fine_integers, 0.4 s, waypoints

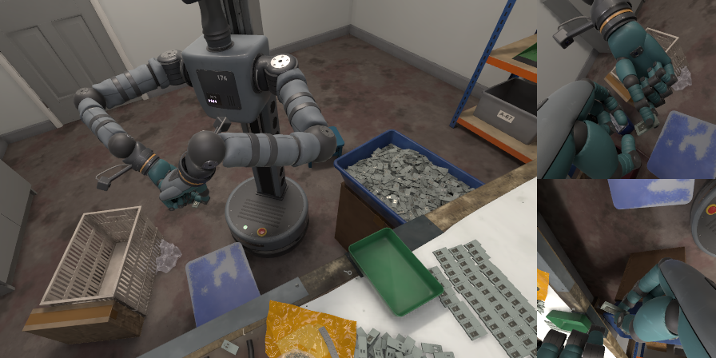R 430 70 122, 6 100 -5, -4 -5 -100, 0, tips 15 40 124, 16 54 126, 6 45 63, -10 43 56, -22 42 51. L 457 90 147, -1 0 -100, -11 99 0, 5, tips 18 -33 106, 18 -61 108, 7 -44 74, -10 -40 66, -21 -39 59. Camera 721 445 626, -59 -33 -74, -36 93 -12
43017,7044,12197,-16236,801,-217,0,1523,4002,12420,1625,5377,12572,619,4490,6322,-1024,4281,5591,-2212,4221,5068,45666,8964,14678,1653,-31258,36,461,1757,-3288,10624,1794,-6136,10754,664,-4362,7363,-1007,-4031,6592,-2117,-3925,5943

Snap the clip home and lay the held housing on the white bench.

42997,7148,12189,-16252,798,-221,33,1760,5200,12011,1846,4140,12133,618,4485,6301,-1058,4227,5579,-2175,4222,5055,44896,15532,15009,1641,-31147,3596,455,1753,-3305,10621,1802,-6098,10740,661,-4371,7383,-1006,-4022,6526,-2081,-3930,5948
